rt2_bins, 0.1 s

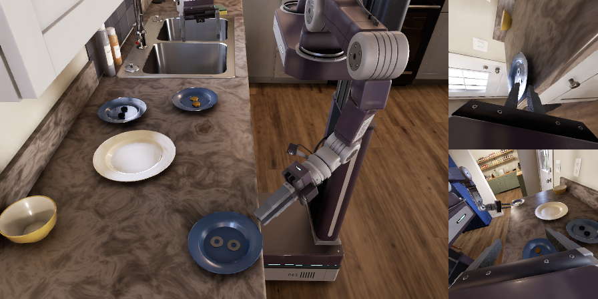R 417 -73 231, -9 88 -47, 100 7 -7, 110. L 233 573 37, 75 51 -41, -34 -23 -91, 20. Camera 317 1109 665, 1 -78 -62, -100 -2 0

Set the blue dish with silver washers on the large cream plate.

0 128 128 128 128 128 128 0 133 131 126 129 126 128 209
